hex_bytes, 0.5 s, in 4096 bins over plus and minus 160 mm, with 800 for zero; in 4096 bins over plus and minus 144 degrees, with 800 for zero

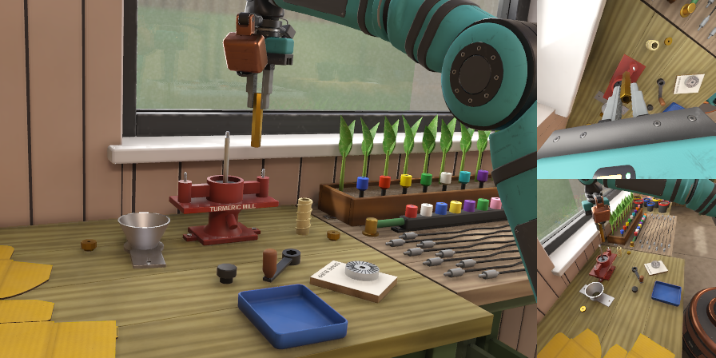R -12 116 1126, 0 100 0, 93 0 -36, 16. Camera 372, 2 23 97, 100 -7 0

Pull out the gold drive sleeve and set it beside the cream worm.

A89969D2B800804783FF0
